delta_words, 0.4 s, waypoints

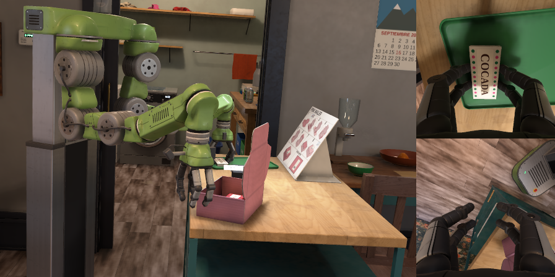R -12 389 1222, 0 100 1, -49 -1 87, 39, tips 18 -28 146, 18 28 147, -18 28 147, -18 -28 147. L 87 495 2136, 0 100 -1, 98 0 19, 46, tips 18 30 147, 18 -33 147, -18 -32 147, -18 30 146. Base. Camera 1364, 1 18 98, 100 -6 0

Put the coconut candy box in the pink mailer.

R right 0 tipaway 0 open 1t500499500i500500500m500500500r500499500 L right 1 up 19 tipaway 0 close 17t500487497i500518496m500518496r500483496 B500500500
